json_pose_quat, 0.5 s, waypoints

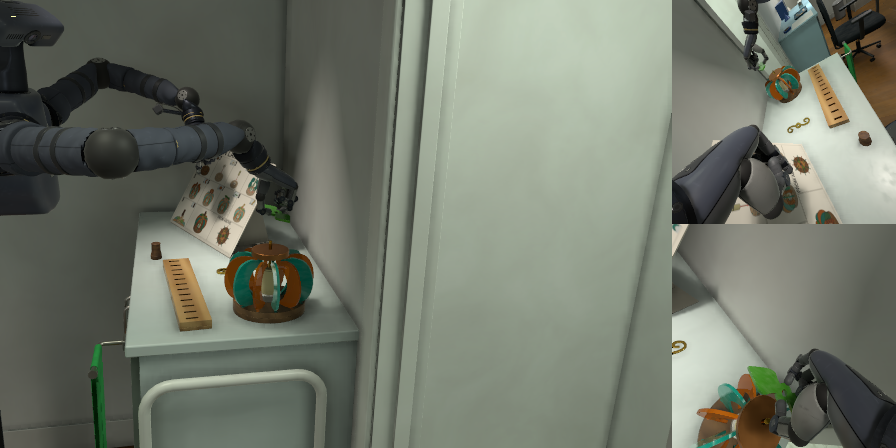R 629 -259 1171, 1 0 -100, 96 29 1, 13, tips 18 27 107, 17 65 108, 6 45 63, -10 43 56, -22 42 51. L 499 220 1181, 0 0 -100, -34 94 0, 0, tips 21 -44 80, 17 -48 125, 6 -43 74, -10 -40 66, -22 -39 59. Base. Camera 306 -1689 1592, 30 91 -28, 95 -30 5
{"right": {"position": [0.629, -0.259, 1.171], "rotation": [0.001, 0.596, 0.803, 0.003], "gripper": 0.013, "thumb": [0.018, 0.027, 0.107], "index": [0.017, 0.065, 0.108], "middle": [0.006, 0.045, 0.063], "ring": [-0.010, 0.043, 0.056], "little": [-0.022, 0.042, 0.051]}, "left": {"position": [0.499, 0.220, 1.181], "rotation": [0.001, 0.175, -0.985, 0.000], "gripper": 0.000, "thumb": [0.021, -0.044, 0.080], "index": [0.017, -0.048, 0.125], "middle": [0.006, -0.043, 0.074], "ring": [-0.010, -0.040, 0.066], "little": [-0.022, -0.039, 0.059]}, "base": [0.000, 0.000, 0.000]}

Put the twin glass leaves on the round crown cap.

{"right": {"position": [0.611, -0.285, 1.125], "rotation": [-0.001, 0.573, 0.820, -0.001], "gripper": 0.000, "thumb": [0.018, 0.034, 0.104], "index": [0.018, 0.057, 0.105], "ring": [-0.011, 0.043, 0.055], "little": [-0.021, 0.041, 0.051]}, "left": {"position": [0.500, 0.220, 1.181], "thumb": [0.022, -0.045, 0.081], "ring": [-0.009, -0.039, 0.067]}}
